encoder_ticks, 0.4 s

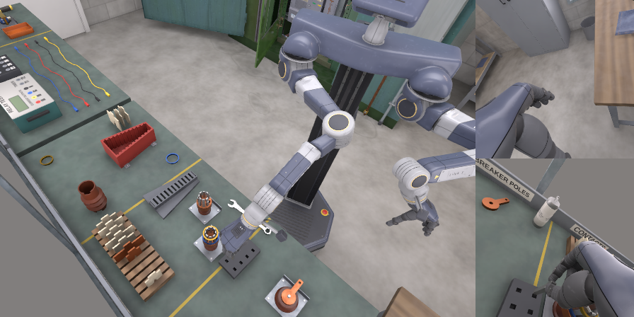R joints -40 84 111 61 -106 -29 16, 674 -167 130, 6 -3 -100, 87 -48 7, 0, tips 15 39 124, 16 56 125, 7 44 67, -10 40 59, -21 39 53. L joints 53 94 -93 109 76 -115 158, 410 309 249, 11 -5 -99, 23 -97 7, 96, tips 15 12 123, 21 -106 124, 4 -106 125, -13 -107 122, -28 -104 102. Torso joints 683. Base. Camera 1002 -67 1051, -59 -21 -78, -40 91 6
1592,3003,3306,2737,843,1720,2231,0,15,39,124,16,56,125,7,44,67,-10,40,59,-21,39,53,2654,3120,989,3289,2912,745,3841,96,15,12,123,21,-106,124,4,-106,125,-13,-107,122,-28,-104,102,683,0,0,2048

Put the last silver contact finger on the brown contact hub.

1539,3061,3285,2924,834,1688,2274,0,17,51,120,18,46,121,7,44,63,-10,41,57,-21,41,51,2654,3118,986,3288,2909,747,3842,96,15,12,123,21,-106,124,4,-106,125,-13,-107,122,-28,-104,102,685,0,0,2048
